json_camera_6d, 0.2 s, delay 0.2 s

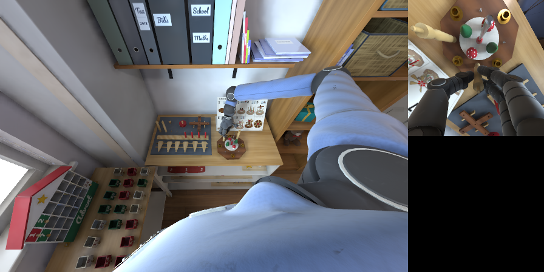R 171 -22 1084, 2 60 80, -69 58 -42, 4, tips 0 -14 177, 15 12 178, -15 12 178. Base. Head -23 53. Camera 979, 0 -60 -80
{"arm": {"position": [0.171, -0.022, 1.084], "rotation": [0.719, 0.547, -0.428, -0.694, 0.583, -0.422], "gripper": 0.004, "thumb": [0.000, -0.014, 0.177], "index": [0.015, 0.012, 0.178], "middle": [-0.015, 0.012, 0.178]}, "base": [0.000, 0.000, 0.000], "head": [-0.403, 0.926]}

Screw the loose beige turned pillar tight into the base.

{"arm": {"position": [0.172, -0.020, 1.083], "rotation": [0.000, 0.793, -0.609, -1.000, 0.006, 0.007], "gripper": 0.000, "thumb": [0.000, -0.004, 0.172], "index": [0.015, 0.005, 0.175], "middle": [-0.015, 0.004, 0.175]}, "base": [0.000, 0.000, 0.000], "head": [-0.401, 0.925]}
